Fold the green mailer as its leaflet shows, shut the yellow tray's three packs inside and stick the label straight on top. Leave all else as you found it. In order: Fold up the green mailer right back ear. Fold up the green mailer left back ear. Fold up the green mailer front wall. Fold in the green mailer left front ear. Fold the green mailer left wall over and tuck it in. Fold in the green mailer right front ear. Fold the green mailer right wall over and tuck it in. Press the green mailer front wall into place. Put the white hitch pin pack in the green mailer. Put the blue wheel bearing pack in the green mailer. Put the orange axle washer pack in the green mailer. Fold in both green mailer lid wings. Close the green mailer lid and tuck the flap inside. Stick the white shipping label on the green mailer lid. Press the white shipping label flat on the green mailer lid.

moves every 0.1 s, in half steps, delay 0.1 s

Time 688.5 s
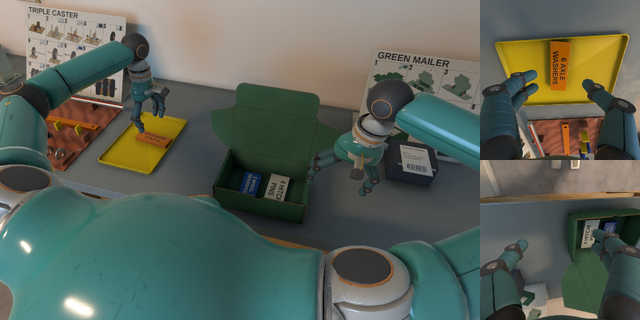C543 R559631370488599512404486524100t500441645i512558647m488558646e616583309 L436654452500600500460500408065t500542646i512460647m488460647e390601394

L501554504t500495500i500505500m500505500
L501548504t500495500i500505500m500505500
L501540502t500495500i500505500m500505500
L500534500t500495500i500505500m500505500
L500524500t500495500i500505500m500505500
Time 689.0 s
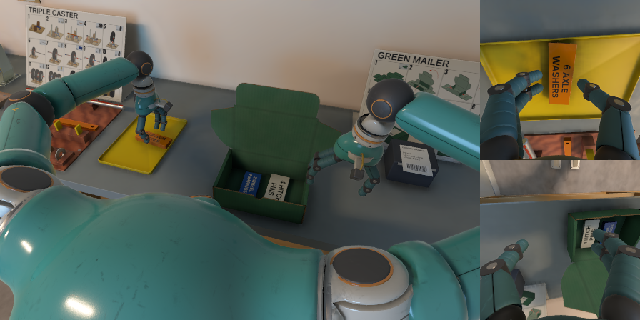C543 R559631370488599512404486524100t500441645i512558647m488558646e616583309 L436667453500600500460500408051t500535646i512466647m488466647e390606394

L500514500t500495500i500505500m500505500
L500512500t500495500i500505500m500505500
L500510500t500495500i500505500m500505500
L500506500t500499500i500505500m500505500
Li500505500m500505500
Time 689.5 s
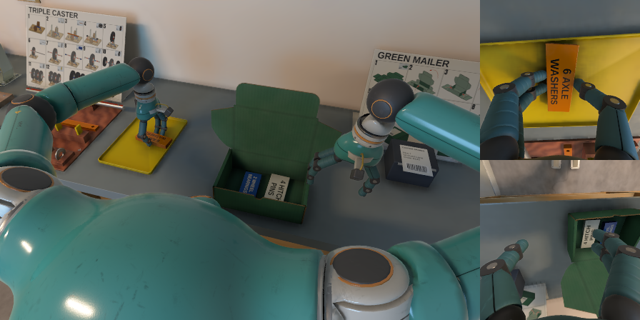C543 R559631370488599512404486524100t500441645i512558647m488558646e616583309 L436669453500600500460500408039t500530646i512474647m488474647e391608394

Lt500497499i500502499m500502499
Lt500492498i500503499m500503499
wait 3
L500466500i500504499m500504499
L503434497
L517420483
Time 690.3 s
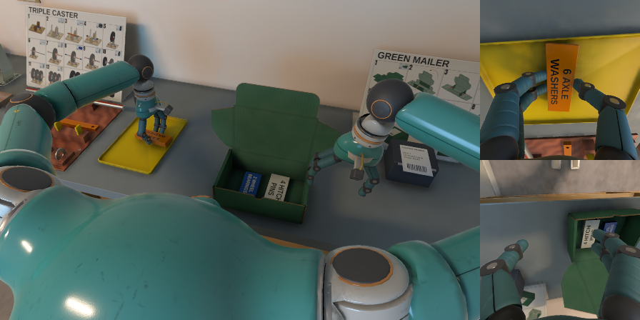C543 R559631370488599512404486524100t500441645i512558647m488558646e616583309 L436663453500600500460500408037t500528645i512474647m488474647e390605394

L535432461500498500500
L553452439500496500500
L565472425500496497500e496490498
L571484417500496497500e503494500
L571484414500496500500
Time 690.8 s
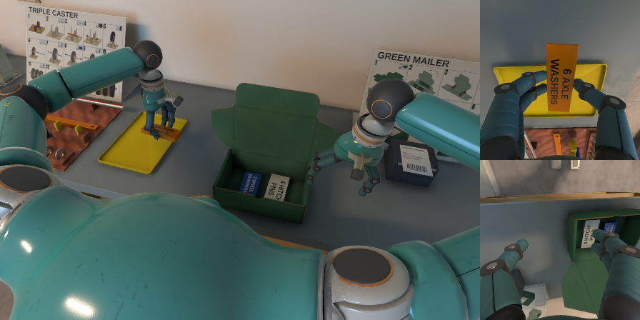C543 R559631370488599512404486524100t500441645i512558647m488558646e616583309 L451651436501600501463501407037t500528645i512474647m488474647e389601393

L573484416500496500500
L573484419499496498500
L578482422499496498500
L583484428499496498500
L588486437499496498500
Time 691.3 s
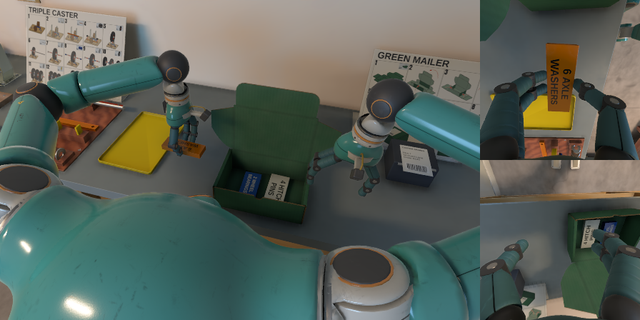C543 R559631370488599512404486524100t500441645i512558647m488558646e616583309 L471647414501600501466502406037t500528645i512474647m488474647e399602397

L595488445499494498500e581496523
L601492452e588476522
L604496461499496498500e595476515
L606498469500496500500e602488507
L608500475498496501500
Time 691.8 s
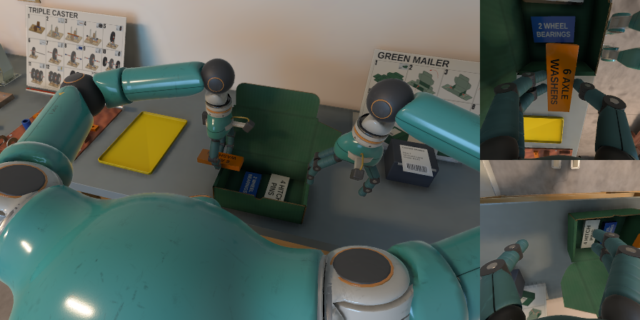C543 R559631370488599512404486524100t500441645i512558647m488558646e616582309 L499645402501600501470501405037t500528645i512474647m488474647e424598402

L608502481498494501500
L603508485
L576530490499496498500
L543556495
L516574500
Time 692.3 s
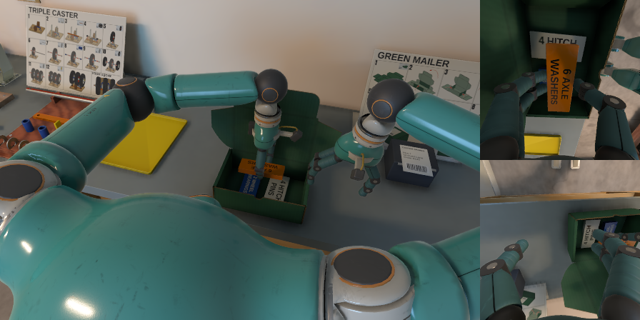C543 R559632370488599512404486524100t500441645i512558647m488558646e616583309 L521652398500600499474499403037t500528645i512474647m488474647e447601399

L504574502502500499500
L500556500
L500532500
L500514500
hold
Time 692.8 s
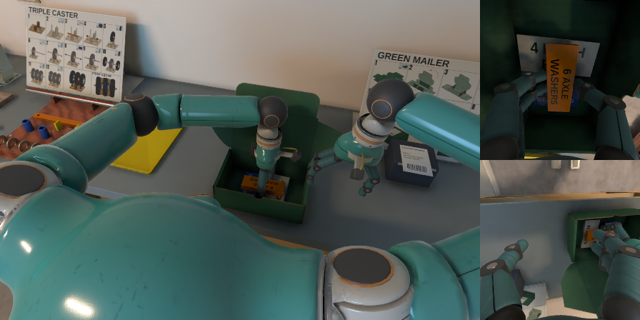C543 R559631370488599512404486524100t500441645i512558647m488558646e616583309 L522665398500600500474500403037t500528645i512474647m488474647e447609398

hold
hold
Rt500507500i500493500m500491500 Lt500497500i500502500m500502500
Rt500511500i500489500m500487500 Lt500499500i500501500m500501500
Rt500510500i500489500m500488500 Lt500501500i500498500m500498500
Rt500507500i500489500m500489500 L500500500t500503500i500497500m500497500
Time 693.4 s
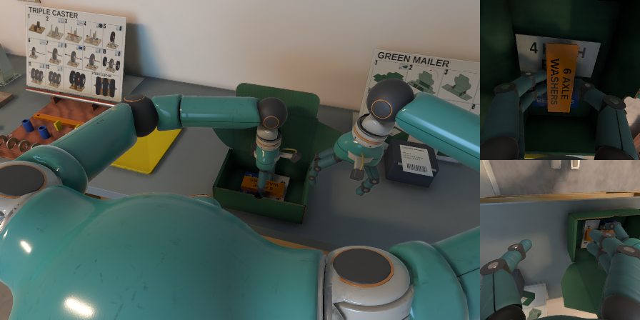C543 R559631370488599512404486524081t500450646i512548647m488547646e616583309 L522665398500600500474500403039t500529646i512473647m488473647e447609398

Rt500505500i500496500m500495500 Lt500504500i500496500m500496500
Rt500505500i500496500m500496500 Lt500508500i500492500m500492500
Rt500496500i500499500m500499500 Lt500511500i500489500m500489500
Rt500504500i500492499m500491500
Rt500501500i500498500m500499500
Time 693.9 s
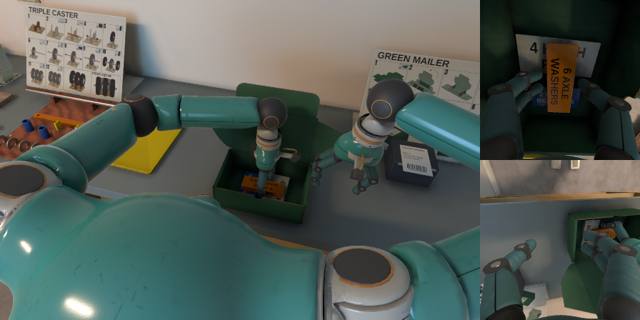C543 R559632370488599512404486524071t500453646i512541647m488540646e616583309 L522665398500600500474500403061t500540646i512462647m488462647e447609398

Rt500504500i500499500
Rt500503500
hold
hold
hold
R500498503502498499500 L500476500
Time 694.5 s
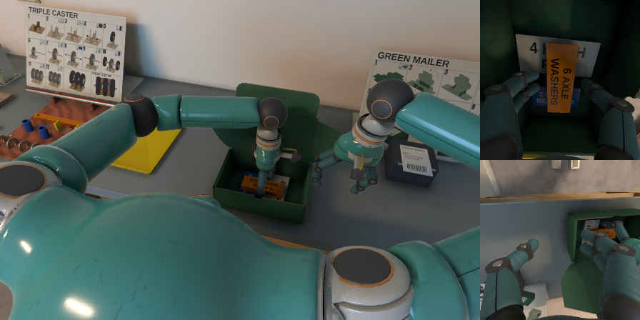C543 R559631370488599512404486524065t500458646i512540647m488540646e616583309 L522665398500600500474500403064t500542646i512460647m488460647e447609398

R497494508504492499500 L500436500e501460507
R495490512504488499500 L497414500503506500500e499444508
R495490512504488499500 L493418501503514500500
R496488514504488499500 L490436504503522500500
R496488514506488498500 L485460505504532502500
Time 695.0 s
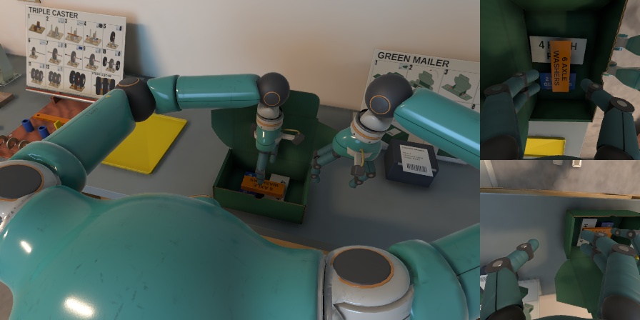C543 R558629373488598515402486514065t500458646i512540647m488540646e616583311 L521647398500600502465502406064t500542646i512460647m488460647e446598399

R495490512506488498500 L484476503507538502500
R495490512506488498500 L481480503507538502500
R496490514506488498500 L483480504507538502500
R495490515504488499500 L483482504507538502500
R496490514504488499500 L483482504508538501500
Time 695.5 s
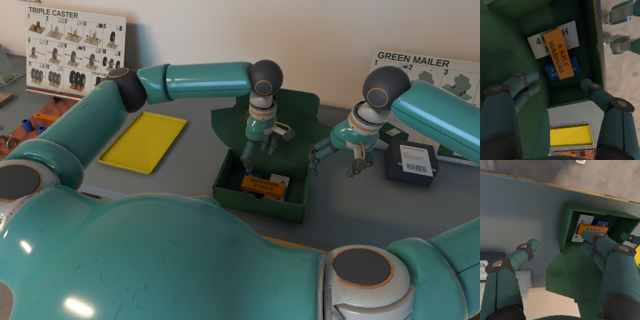C543 R557626377488598518401487502065t500458646i512540647m488540646e615583314 L516641400501600508434507425064t500542646i512460647m488460647e441594401

R495488512506488498500 L483482504508538501500
R495488512506488498500 L483482504507536502500
R495490512504488499500 L483482504507536502500
R496490514504488499500 L483482504507538502500
R496490514506488498500 L483482504507538502500
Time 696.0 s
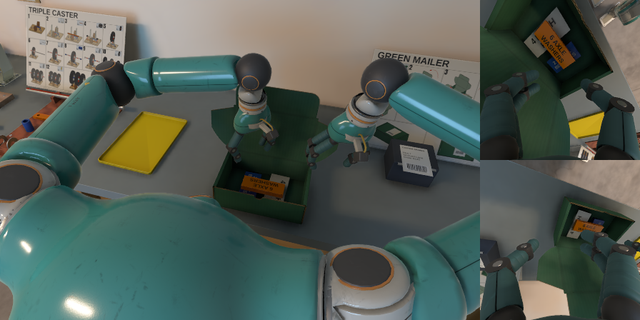C543 R555623380487597521401489491065t500458646i512540647m488540646e614583316 L511636401504599515412511454064t500542646i512460647m488460647e435591402

R495490512506488498500 L483482504507538502500
R495490512506488498500 L483482504507538502500
R496488514506488498500 L483482504507538502500
R496488514504488499500 L483482504508538501500
R496490514504488499500 L481482503508538501500e469484501
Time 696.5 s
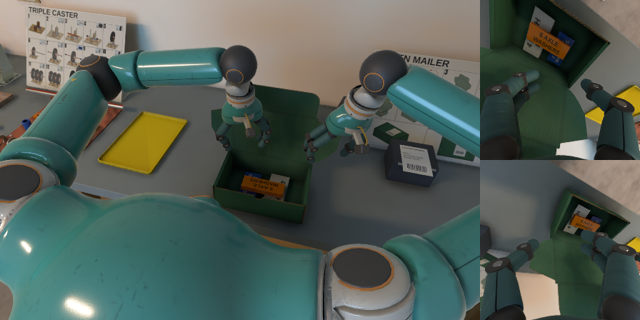C543 R554620384487596524403492479065t500458646i512540647m488540646e613583319 L507631402510598519401512489064t500542646i512460647m488460647e428588402

R495490512506488498500 L480482504507536502500
R496490514506488498500 L483482504507536502500
R496490514506488498500 L483482504506538500500
R496490517504488499500 L483482504506538500500
R496488520504488499500 L481482506507538502500
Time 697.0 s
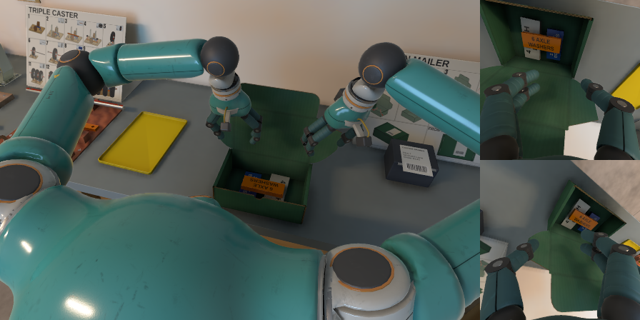C543 R553618388485595527406495467065t500458646i512540647m488540646e612583321 L502626404516596521404511525064t500542646i512460647m488460647e420585402

R498488523505490496500 L483482504507538502500
R499490527506490498500 L483482504507538502500
R502492530504490499500 L481482506507538502500
R505492533504492499500 L482482507508538501500
R506494534502496499500 L484482509508538501500
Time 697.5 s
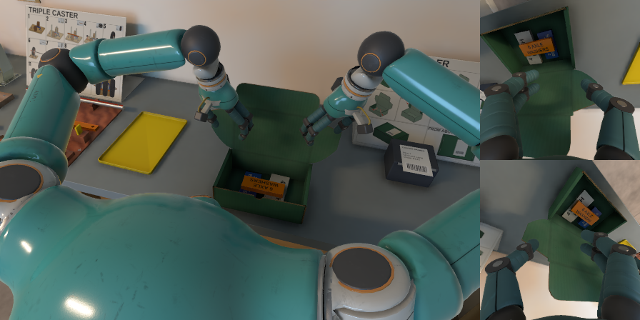C543 R553615396484594530409498458065t500458646i512540647m488540646e610583326 L497621405523595521419507558064t500542646i512460647m488460647e412584401

R507496533 L484482512507538502500
R507498533 L486480523507536502500
R509498532 L491480539507536502500
R509498532 L503482558506528500500
R510498533 L514488580503514500500
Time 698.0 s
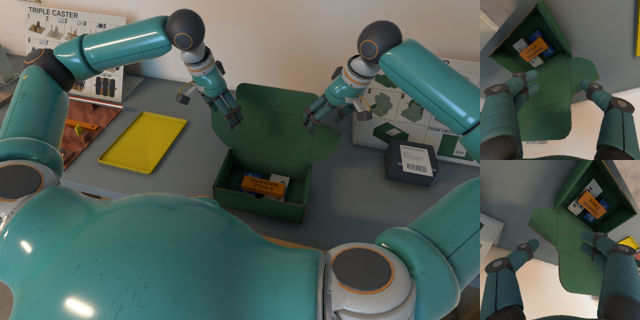C543 R556614405484594530409498458065t500458646i512540647m488540646e607584331 L495616414529594518442502581064t500542646i512460647m488460647e407584400

R507498526e491494511 L517494572
R503500513 L510498536
hold
hold
hold
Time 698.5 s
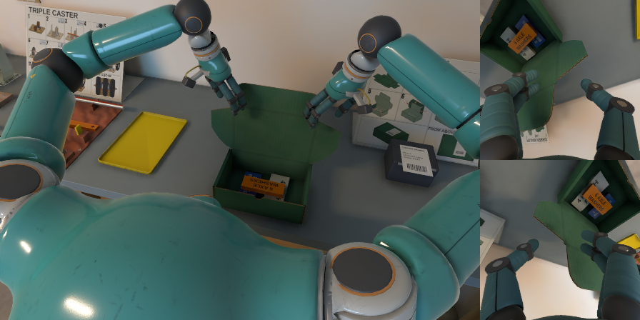C543 R556614408485594530409498458065t500458646i512540647m488540646e605583333 L497615423529594518443502582064t500542646i512460647m488460647e410584400

hold
R501530502 L503530503
R503558503501500502500 L501560504500498500500
R500562503503510503500 L503562503500490497500
R498542501504520505500 L500542500500480494500
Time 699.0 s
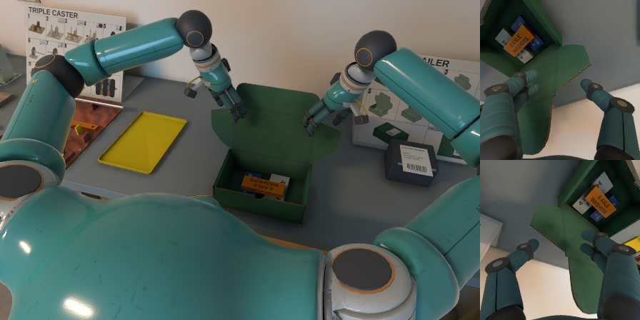C543 R557623409484594531408498461065t500458646i512540647m488540646e607588332 L497624424529594519440502580064t500542646i512460647m488460647e409589401

R499522496504528505500 L499522496502472493500
R498508494505534506500 L500508494502466493500
R496500493507534505500 L502500493503466492500e497494500
R496500493504534505500 L501500492501466492500
R495500491504534507500 L499498490501466492500
